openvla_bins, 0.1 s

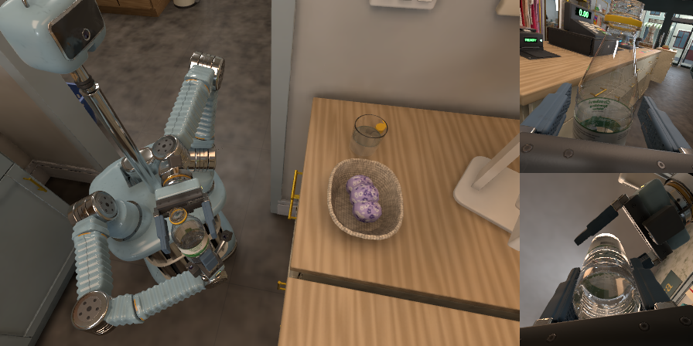R -141 162 630, -2 -55 -83, -73 -57 39, 58. L -141 131 566, 32 79 -53, -95 28 -15, 84. Camera 1542, -3 -55 -83

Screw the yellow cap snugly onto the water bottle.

128 128 128 128 128 128 143 124 116 136 128 128 128 229
